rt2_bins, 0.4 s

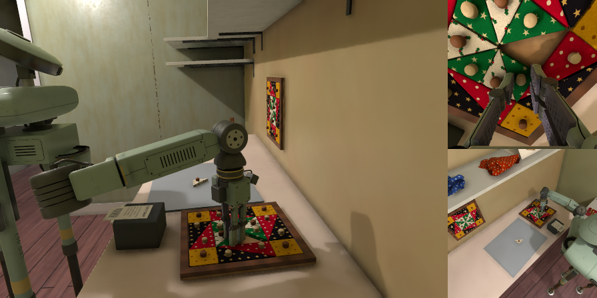R 706 -235 40, 0 0 -100, 60 -80 0, 23. Base. Camera 668 -890 426, 4 97 -25, 100 -5 -4

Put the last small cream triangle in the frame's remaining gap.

0 127 129 143 128 128 128 205 128 128 128
